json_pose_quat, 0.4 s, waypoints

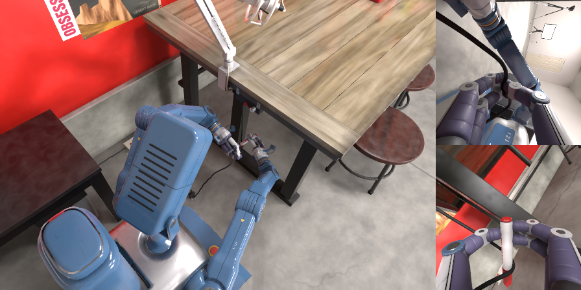R 742 168 350, 46 89 3, 56 -26 -78, 11, tips 0 -17 130, 12 12 130, -12 11 129. L 552 96 442, -2 -94 -35, 9 -35 93, 0, tips 0 -4 140, 12 -9 144, -12 2 144. Camera -26 -311 1491, 43 40 -81, 71 -70 3
{"right": {"position": [0.742, 0.168, 0.350], "rotation": [0.603, -0.693, -0.067, -0.391], "gripper": 0.011, "thumb": [0.000, -0.017, 0.130], "index": [0.012, 0.012, 0.130], "middle": [-0.012, 0.011, 0.129]}, "left": {"position": [0.552, 0.096, 0.442], "rotation": [0.571, 0.820, 0.030, -0.034], "gripper": 0.000, "thumb": [0.000, -0.004, 0.140], "index": [0.012, -0.009, 0.144], "middle": [-0.012, 0.002, 0.144]}}

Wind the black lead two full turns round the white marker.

{"right": {"position": [0.731, 0.175, 0.337], "rotation": [0.603, -0.691, -0.069, -0.392], "gripper": 0.000, "thumb": [0.000, 0.004, 0.115], "index": [0.012, -0.005, 0.119], "middle": [-0.012, -0.004, 0.121]}, "left": {"thumb": [0.000, -0.031, 0.118], "index": [0.012, 0.014, 0.131], "middle": [-0.012, 0.028, 0.127]}}
